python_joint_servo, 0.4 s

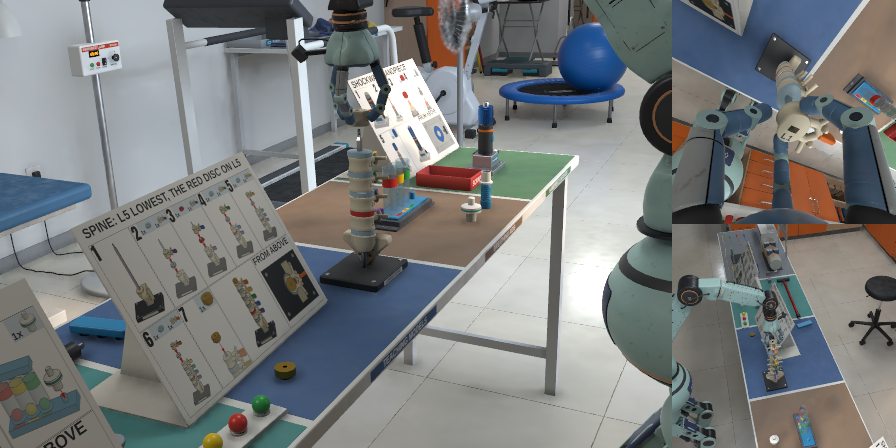R joints 4 21 84 -3 66 85, 521 -46 311, 0 -5 -100, 4 -100 5, 37, tips 0 -23 144, 28 11 146, -26 10 146. Torso joints 272. Base. Camera -124 1202 590, 46 -83 -32, -88 -47 -5
arm.servo_j([0.064, 0.372, 1.470, -0.048, 1.156, 1.488])
arm.gripper.move(0.037)
arm.move_thumb(0.000, -0.023, 0.144)
arm.move_index(0.028, 0.011, 0.146)
arm.move_middle(-0.026, 0.010, 0.146)
torso.move(0.272)
base.move(0.000, 0.000, 0.000)

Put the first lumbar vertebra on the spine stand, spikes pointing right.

arm.servo_j([0.051, 0.371, 1.486, -0.078, 1.136, 1.515])
arm.gripper.move(0.023)
arm.move_index(0.016, 0.009, 0.142)
arm.move_middle(-0.014, 0.009, 0.142)
